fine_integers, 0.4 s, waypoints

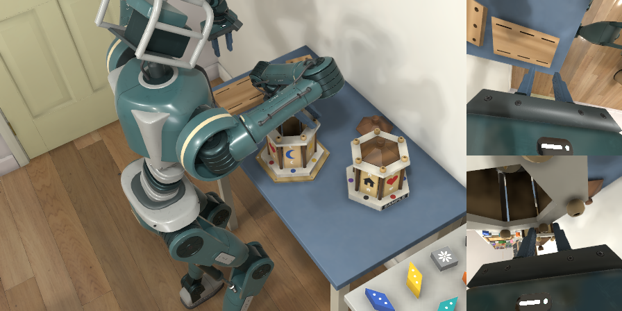R 419 -122 163, 41 -62 -67, 83 56 -1, 34. L 342 248 243, 0 1 -100, -100 2 0, 36. Base. Camera -323 -1111 1413, 28 61 -74, 84 -53 -12
41942,-12189,16261,11065,20898,-4976,3439,34190,24839,24275,-21983,22396,137,3574,0,0,0

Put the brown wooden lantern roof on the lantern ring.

41981,-12201,17571,11071,20920,-4968,3575,34182,24843,24296,-21982,22396,134,3574,-10,4,0
